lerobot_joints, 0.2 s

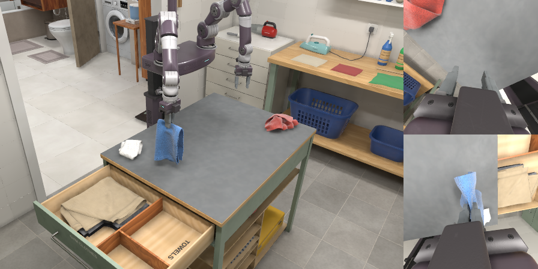R joints 44 59 -18 100 -3 37 -42, 391 -523 1075, -1 -4 -100, 0 -100 4, 9. L joints -8 35 10 126 1 9 -38, 366 143 1043, 0 0 -100, -72 -70 0, 56. Torso joints 886. Base. Camera 1362 -1584 1911, -51 69 -52, 79 61 4
{"right_j1.pos": 44.3, "right_j2.pos": 58.8, "right_j3.pos": -18.0, "right_j4.pos": 100.4, "right_j5.pos": -3.5, "right_j6.pos": 37.3, "right_j7.pos": -41.6, "right_grip.pos": 9, "left_j1.pos": -8.3, "left_j2.pos": 34.8, "left_j3.pos": 9.8, "left_j4.pos": 125.8, "left_j5.pos": 0.9, "left_j6.pos": 9.4, "left_j7.pos": -38.4, "left_grip.pos": 60, "t1.pos": 886.1, "forward.pos": 0.0, "left.pos": 0.0, "turn_left.pos": 0.0}

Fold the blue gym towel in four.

{"right_j1.pos": 48.3, "right_j2.pos": 64.6, "right_j3.pos": -19.0, "right_j4.pos": 89.0, "right_j5.pos": -3.8, "right_j6.pos": 43.0, "right_j7.pos": -45.7, "right_grip.pos": 5, "left_j1.pos": -8.2, "left_j2.pos": 34.8, "left_j3.pos": 9.8, "left_j4.pos": 125.7, "left_j5.pos": 0.7, "left_j6.pos": 9.4, "left_j7.pos": -38.3, "left_grip.pos": 60, "t1.pos": 886.2, "forward.pos": 0.0, "left.pos": 0.0, "turn_left.pos": 0.0}
